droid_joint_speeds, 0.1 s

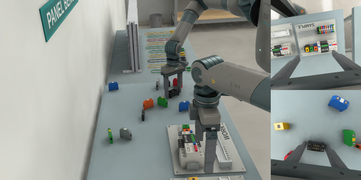R joints 53 84 -93 121 -117 58 -67, 351 -488 22, 0 0 -100, 93 37 0, 76. L joints 96 56 -100 127 89 -84 60, 483 274 247, 0 0 -100, 17 98 0, 128. Torso joints 855. Base. Camera 766 928 834, -13 -87 -47, -98 18 -6

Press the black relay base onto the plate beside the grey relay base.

[0.01, -0.01, 0.01, -0.03, 0.07, 0.02, -0.05, 0.72, 0.00, 0.00, 0.00, 0.00, 0.00, 0.00, 0.00, 0.00, 0.000, 0.000, 0.000, 0.00]
